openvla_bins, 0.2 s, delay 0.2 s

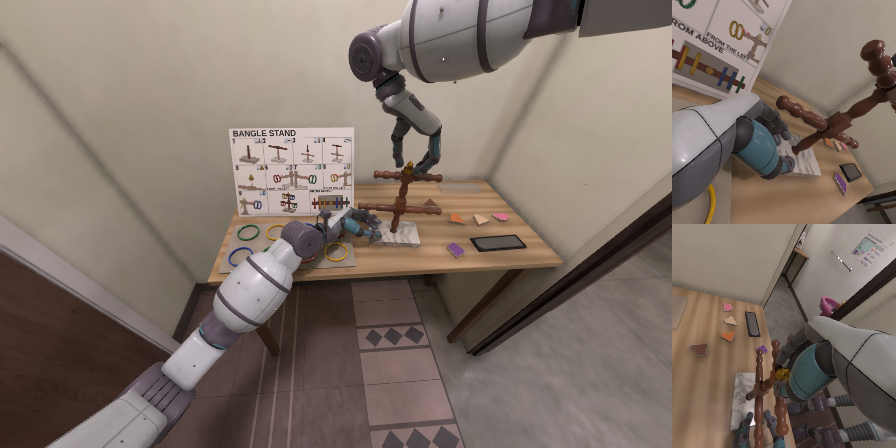R 190 -156 577, 0 72 70, 86 36 -37, 27, tips 21 34 153, 34 82 155, 9 81 154. L 124 15 715, 94 28 19, -2 61 -80, 30, tips 22 -33 153, 34 -83 155, 9 -83 154. Base. Camera 556, 0 -72 -70

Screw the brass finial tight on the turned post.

128 128 128 128 77 79 61 128 128 128 128 128 128 128 129 128 128 128 128 128 128 128 67 128 128 128 128 128 128 128 128 128 128 128 128
